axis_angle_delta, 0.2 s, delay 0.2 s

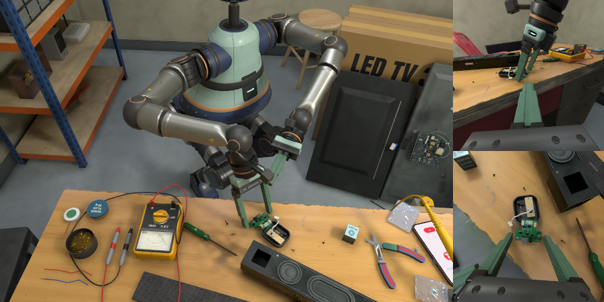R 559 -371 747, 42 -5 -91, -12 -99 0, 68. L 508 -272 765, 35 -91 -23, -93 -37 1, 0. Camera 868 -744 1521, -51 44 -74, 65 76 0

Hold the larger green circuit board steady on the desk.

right position: 0.1 0.0 -0.4; rotation: -0.44 0.83 -0.34 0.1
left position: 0.0 0.0 0.0; gripper: 0.1
